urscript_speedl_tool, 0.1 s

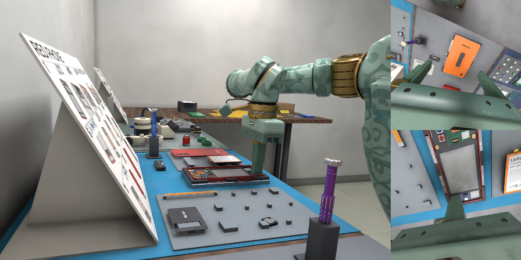R 152 194 612, -1 100 0, -26 0 97, 0. L 233 -15 150, 0 100 0, 40 0 -91, 110. Base. Camera 221, 1 18 98, 100 -5 0

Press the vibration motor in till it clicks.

speedl(in_tool([0.004, 0.001, -0.023, 0.00, 0.00, 0.00]), a=5) # right
rq_move(255) # right
speedl(in_tool([0.000, 0.000, 0.000, 0.00, 0.00, 0.00]), a=5) # left
rq_move(0) # left
set_base([0.000, 0.000, 0.00])
